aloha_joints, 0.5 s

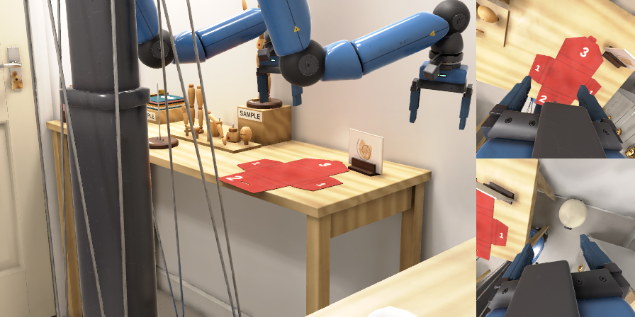R joints 48 11 101 11 -110 -55, 389 -497 180, 14 11 -98, 19 -98 -8, 94. L joints -37 16 94 -2 -106 34, 451 -58 181, 7 -1 -100, -6 -100 1, 94. Torso joints 805. Base. Camera -1030 -946 470, 80 55 -25, 57 -82 -2
[-0.651, 0.281, 1.637, -0.032, -1.857, 0.586, 1.00, 0.833, 0.187, 1.754, 0.189, -1.924, -0.955, 1.00, 0.805, 0.000, 0.000, 0.000]

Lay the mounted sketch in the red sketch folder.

[-0.671, 0.128, 1.751, -0.090, -1.675, 0.468, 1.00, 0.859, 0.150, 1.625, 0.552, -1.814, -1.311, 0.47, 0.805, 0.000, 0.000, 0.000]
